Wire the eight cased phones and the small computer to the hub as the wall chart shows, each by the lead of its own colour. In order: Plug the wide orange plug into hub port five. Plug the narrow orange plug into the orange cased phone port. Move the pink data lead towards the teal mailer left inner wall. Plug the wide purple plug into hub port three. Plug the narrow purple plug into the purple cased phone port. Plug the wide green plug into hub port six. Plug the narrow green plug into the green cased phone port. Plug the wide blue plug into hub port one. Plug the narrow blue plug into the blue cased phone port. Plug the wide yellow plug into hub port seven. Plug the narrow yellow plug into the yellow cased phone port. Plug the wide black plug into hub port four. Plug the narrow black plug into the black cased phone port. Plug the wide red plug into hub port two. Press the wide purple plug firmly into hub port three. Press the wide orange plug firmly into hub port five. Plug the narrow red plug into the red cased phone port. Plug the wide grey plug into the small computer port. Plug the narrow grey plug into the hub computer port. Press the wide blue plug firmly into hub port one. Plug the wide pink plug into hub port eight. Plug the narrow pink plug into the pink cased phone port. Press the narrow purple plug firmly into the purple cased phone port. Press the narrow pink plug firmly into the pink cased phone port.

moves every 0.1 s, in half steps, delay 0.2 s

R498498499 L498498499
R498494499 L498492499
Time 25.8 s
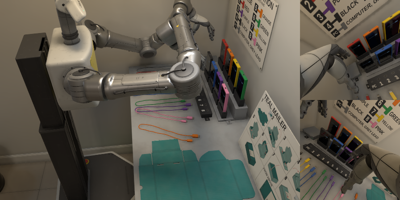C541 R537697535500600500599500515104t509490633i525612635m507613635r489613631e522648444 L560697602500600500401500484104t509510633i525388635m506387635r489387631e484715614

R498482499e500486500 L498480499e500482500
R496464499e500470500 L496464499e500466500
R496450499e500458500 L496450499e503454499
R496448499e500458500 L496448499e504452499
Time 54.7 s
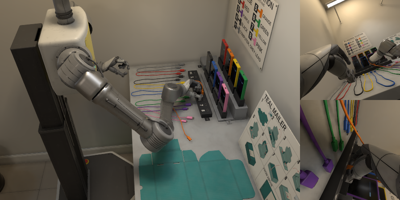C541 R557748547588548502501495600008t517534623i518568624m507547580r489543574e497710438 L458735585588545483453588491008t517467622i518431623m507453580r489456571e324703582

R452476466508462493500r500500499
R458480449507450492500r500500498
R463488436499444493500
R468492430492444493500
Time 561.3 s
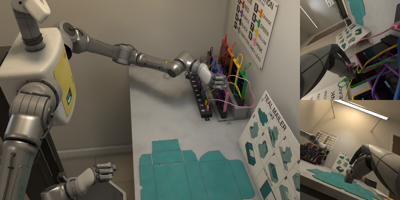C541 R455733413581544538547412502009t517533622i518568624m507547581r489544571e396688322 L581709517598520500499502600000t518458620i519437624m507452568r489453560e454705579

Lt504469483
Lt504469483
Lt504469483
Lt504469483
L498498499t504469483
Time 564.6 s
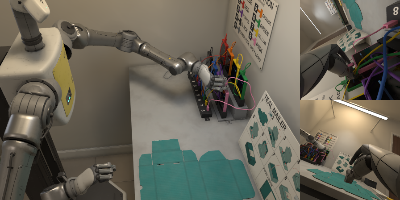C541 R455733413581544538547412502009t517533622i518568624m507547581r489544571e396688322 L582712517598519491509501600000t518458621i519437623m507452568r489453560e459689588

L498516499t503469483
Lt504469483
Lt504469483
Lt504469483
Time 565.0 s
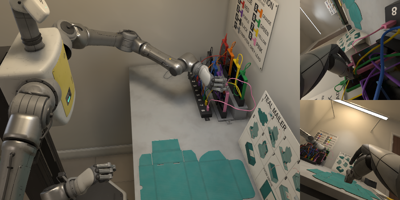C541 R455733413581544538547412502009t517533622i518568624m507547581r489544571e396688322 L582712517598519491509501600000t518458620i519437623m507452568r489453560e460688588

Lt504469484i508533476
L497504501t502476489i506526483m500500502r500501502
L496500503t500494498i502510494m500501506r500503507
L496498503t498509501i499495499m500503509r500502506
L496498503501500498500t498511502i499492500m500501506r500503508
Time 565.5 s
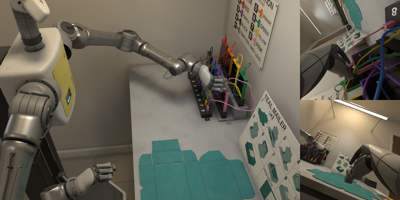C541 R455733413581544538547412502009t517533622i518568624m507547581r489544571e396688322 L582712517598520491509501600000t518459621i519437624m507452570r489454563e459688588

Lt498512502i499491501r500501506
Lt499507501i499494501m500500502
Lt500502500i500499500m500500504
L496498500t500499500
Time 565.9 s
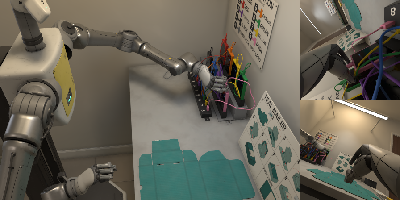C541 R455733413581544538547412502009t517533622i518568624m507547581r489544571e396688322 L582712518598519491509500600014t516471622i518428624m507453577r489457571e459689588

L485496500i500502500
L473494501
L456488504
L445480505e451542510
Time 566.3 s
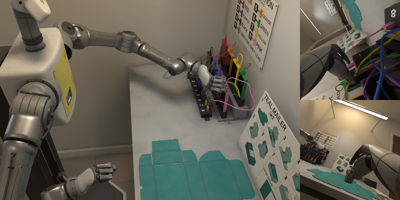C541 R455733413581544538547412502009t517533622i518568624m507547581r489544571e396688322 L580712518598519491509500600013t516470622i518429624m507453580r489456572e456692589

L434478504497500501500e445546510
L427480501492498503500
L410488493478496505500
L393498488463494509500
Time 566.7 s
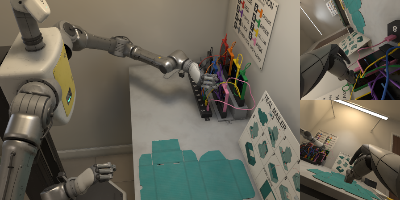C541 R455733413581544538547412502009t517533622i518568624m507547581r489544571e396688322 L566708518597521491509503600012t516470622i518429624m507453580r489456572e444702591

L385506491454492509500
L384510494450490508500
L385512500448490507500
L388514507448490507500
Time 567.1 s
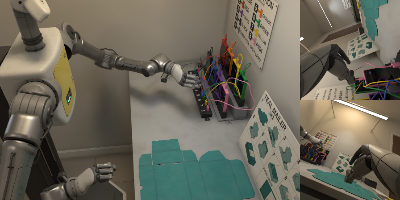C541 R455733413581544538547412502009t517533622i518568624m507547581r489544571e396688322 L546709517597524490503528596012t516470622i518429624m507453580r489456572e427716588

L392520514446488506500
L394526519446486506500
L396530524448486507500
L397536527450484508500
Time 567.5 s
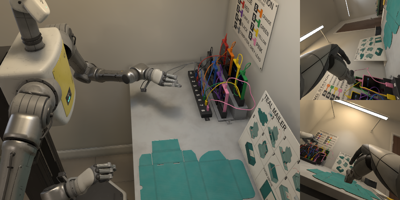C541 R455733413581544538547412502009t517533622i518568624m507547581r489544571e396688322 L520713519596525488492565576012t516470622i518429624m507453580r489456572e391731575

L399546532451484510500
L402552536453484511500e381468495
L400558535456486515500e393454512
L398560534459488516500e401446518
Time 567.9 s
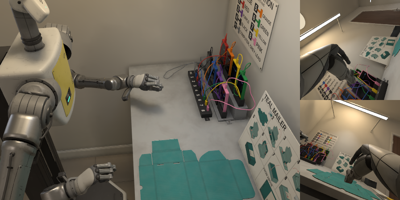C541 R455733413581544538547412502009t517533622i518568624m507547581r489544571e396688322 L502721525595528489481584551012t516470622i518429624m507453580r489456572e369731569

L392558529462490515500e407438520
L387554525464490516500e413432521
L381542519467494518500e416422525
L378528511467496518500e422416525
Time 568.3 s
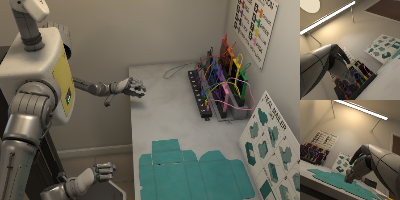C541 R455733413581544538547412502009t517533622i518568624m507547581r489544571e396688322 L477734532592536488467592520012t516470622i518429624m507453580r489456572e343716574

L386510504470498517500
L398494496474500514500
L424486493478502510500
L446484493481502507500
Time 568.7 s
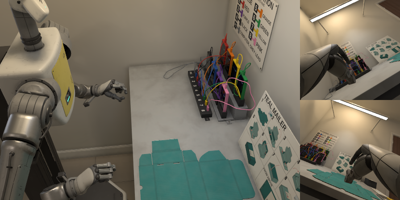C541 R455733413581544538547412502009t517533622i518568624m507547581r489544571e396688322 L455737533588543482456590503012t516470622i518429624m507453580r489456572e331702577

L471490495
hold
hold
hold
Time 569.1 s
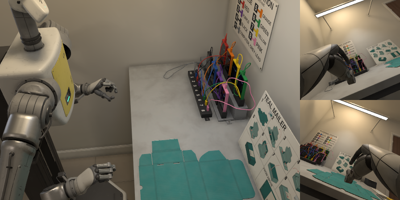C541 R455733413581544538547412502009t517533622i518568624m507547581r489544571e396688322 L445734531586545477453588494012t516470622i518429624m507453580r489456572e324692580

hold
hold
L502502501
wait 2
L501500503
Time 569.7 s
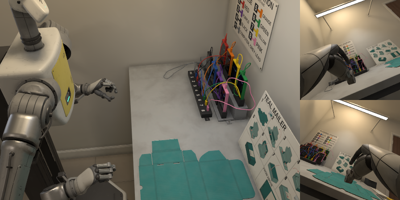C541 R455733413581544538547412502009t517533622i518568624m507547581r489544571e396688322 L445734531586545476453588494012t516470622i518429624m507453580r489456572e324692580

hold
L502500501t500498500i500502500
L515494500505502494500t500497499i500503499
L530488501511506485500t501486496i502513495m500500498r500500498
